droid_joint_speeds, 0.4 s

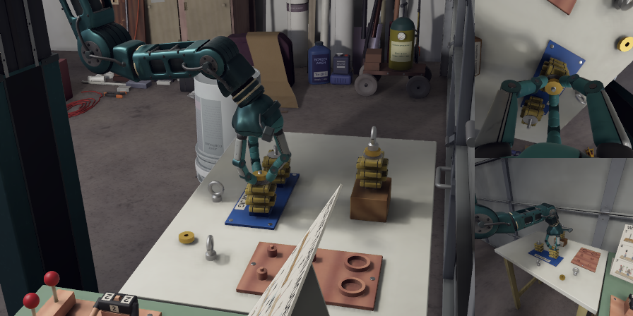R joints -1 13 86 7 -59 169, 523 18 91, 0 0 -100, -98 -18 0, 23, tips 0 -20 152, 16 9 152, -18 10 152. Torso joints 809. Base. Camera 1071 -977 647, -47 78 -42, 87 49 -5

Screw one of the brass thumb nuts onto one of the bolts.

[0.02, 0.00, 0.00, 0.07, -0.01, -0.11, 0.84, 0.000, -0.025, 0.011, 0.038, 0.008, 0.015, -0.040, 0.015, 0.018, 0.000, 0.000, 0.000, 0.000]
